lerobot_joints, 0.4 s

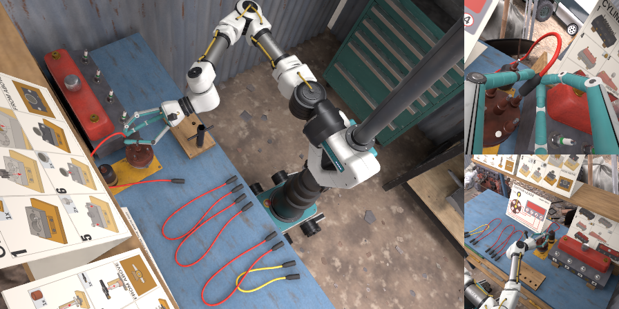R joints 90 91 -76 131 -147 47 -30, 629 -374 215, 96 -4 -27, -1 -99 11, 9, tips 0 -18 198, 2 3 195, -9 4 197. Torso joints 274. Camera 664 140 1218, -29 -28 -91, -87 47 13
{"j1.pos": 90.1, "j2.pos": 91.5, "j3.pos": -76.4, "j4.pos": 131.4, "j5.pos": -147.4, "j6.pos": 47.4, "j7.pos": -30.4, "grip.pos": 5, "thumb_x.pos": 0.0, "thumb_y.pos": -18.4, "thumb_z.pos": 198.2, "index_x.pos": 1.7, "index_y.pos": 3.2, "index_z.pos": 195.0, "middle_x.pos": -9.4, "middle_y.pos": 3.7, "middle_z.pos": 197.4, "t1.pos": 274.3}

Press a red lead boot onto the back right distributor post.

{"j1.pos": 88.5, "j2.pos": 91.7, "j3.pos": -77.8, "j4.pos": 132.6, "j5.pos": -153.3, "j6.pos": 46.6, "j7.pos": -27.6, "grip.pos": 7, "thumb_x.pos": 0.0, "thumb_y.pos": 5.6, "thumb_z.pos": 190.2, "index_x.pos": -13.3, "index_y.pos": -7.7, "index_z.pos": 187.0, "middle_x.pos": 14.6, "middle_y.pos": -8.3, "middle_z.pos": 186.4, "t1.pos": 274.4}
